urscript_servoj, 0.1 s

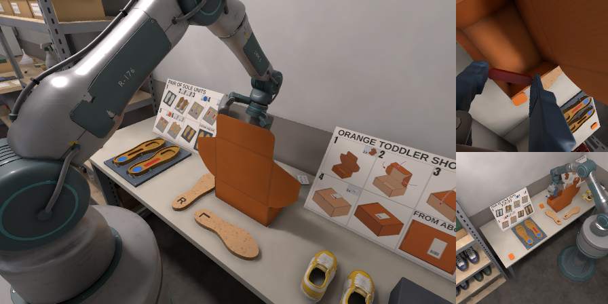R joints 18 48 84 6 66 -46, 570 -155 171, -26 18 -95, -38 88 27, 73. Torso joints 303. Base. Camera -90 -354 613, 78 30 -54, 37 -93 1
servoj([0.3189, 0.8397, 1.4655, 0.0963, 1.1477, -0.8077])
rq_move(47)
set_torso([0.303])
set_base([0.000, 0.000, 0.0000])

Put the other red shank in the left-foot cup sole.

servoj([0.1961, 0.8265, 1.5020, 0.1085, 1.1119, -0.7910])
rq_move(69)
set_base([0.000, 0.000, -0.0001])
